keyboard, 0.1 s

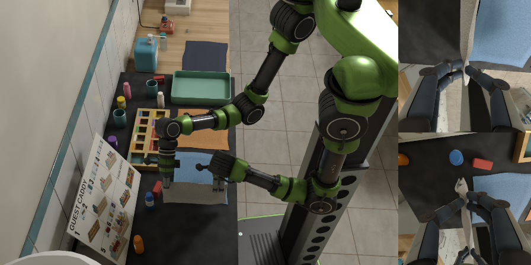R -91 1253 877, 0 100 0, 5 0 100, 1, tips 0 -8 142, 12 11 145, -12 9 145. L 96 1254 868, 0 100 0, 5 0 100, 0, tips 0 8 142, 12 -10 144, -12 -9 144. Base. Camera 1416, 2 74 67, 100 -2 0

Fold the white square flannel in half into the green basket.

R> s1 x1 L> s1 x1 B -1 -5 0.0
